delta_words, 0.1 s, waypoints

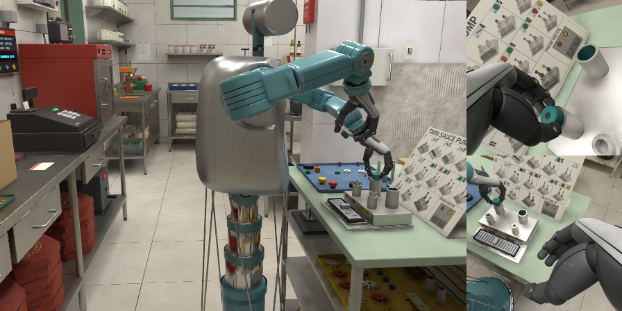R 302 194 1094, -35 83 43, 93 33 14, 40, tips 15 19 125, 21 74 125, 4 74 125. L 499 399 1416, 1 100 1, -93 1 38, 23, tips 14 -27 124, 24 -65 125, 7 -66 125. Base. Camera 529, 0 23 97, 100 0 0

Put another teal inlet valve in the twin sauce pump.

R right 0 tipaway 0 close 1t500500499i500499500m500500500 L down 8 tipnear 1 close 14t502489497i499505498m500505499 B500500500
